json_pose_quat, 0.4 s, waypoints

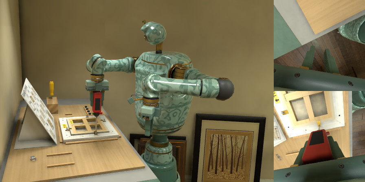R 465 55 1087, 0 0 -100, -99 17 0, 42. L 365 398 1044, 0 0 -100, -77 -64 0, 24. Base. Camera 944 1240 1450, -50 -83 -22, -86 51 5
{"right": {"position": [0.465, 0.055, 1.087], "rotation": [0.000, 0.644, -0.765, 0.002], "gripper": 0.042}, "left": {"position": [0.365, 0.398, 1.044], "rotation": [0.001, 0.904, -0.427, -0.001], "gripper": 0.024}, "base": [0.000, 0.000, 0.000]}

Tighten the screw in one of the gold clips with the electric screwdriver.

{"right": {"position": [0.465, 0.055, 1.082], "gripper": 0.032}}
